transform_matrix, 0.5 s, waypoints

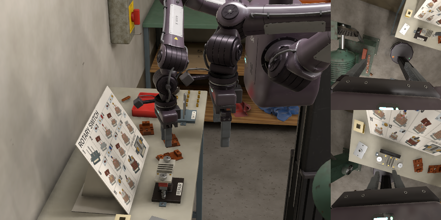R 405 60 221, 0 0 -100, 21 -98 0, 36. L 285 387 446, 0 0 -100, 0 -100 0, 110. Base. Camera 467 1434 1068, -4 -88 -47, -100 5 -2
right matrix: 0.978 0.210 0.002 0.405 0.210 -0.978 0.003 0.060 0.003 -0.003 -1.000 0.221; gripper: 0.036
left matrix: 1.000 0.001 -0.001 0.285 0.001 -1.000 -0.002 0.387 -0.001 0.002 -1.000 0.446; gripper: 0.110
base: 0.000 0.000 0.000

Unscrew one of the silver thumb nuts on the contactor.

right matrix: 0.633 -0.774 -0.002 0.416 -0.774 -0.633 0.000 0.081 -0.001 0.001 -1.000 0.169; gripper: 0.037
left matrix: 1.000 0.000 -0.001 0.285 0.000 -1.000 -0.001 0.387 -0.001 0.001 -1.000 0.446
